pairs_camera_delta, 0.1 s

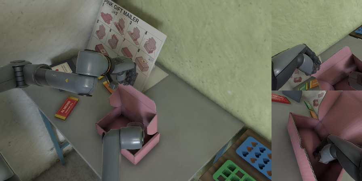R -13 204 1156, 1 66 75, 13 -74 66, 0, tips 14 45 122, 24 49 124, 6 52 124, -13 51 121. L -26 -33 1027, 13 55 82, -69 64 -32, 0, tips 16 -40 121, 24 -52 125, 6 -50 124, -13 -51 121. Base. Camera 1024, 0 -66 -75

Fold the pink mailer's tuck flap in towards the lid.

R: position x=+0 y=+12 z=+9 rotation rx=-1.2 ry=-0.1 rz=+0.0 thumb thumb_x=+6 thumb_y=+23 thumb_z=-11 index index_x=-1 index_y=-13 index_z=-6 middle middle_x=+0 middle_y=-6 middle_z=-3 ring ring_x=+0 ring_y=+1 ring_z=+1 | L: position x=-3 y=+8 z=+4 rotation rx=+3.0 ry=+3.2 rz=-0.8 thumb thumb_x=+0 thumb_y=-3 thumb_z=-1 index index_x=+0 index_y=+3 index_z=-1 middle middle_x=+0 middle_y=+1 middle_z=+0 ring ring_x=+0 ring_y=+4 ring_z=+0 | base forward=+0 left=+0 turn_left=+0.0
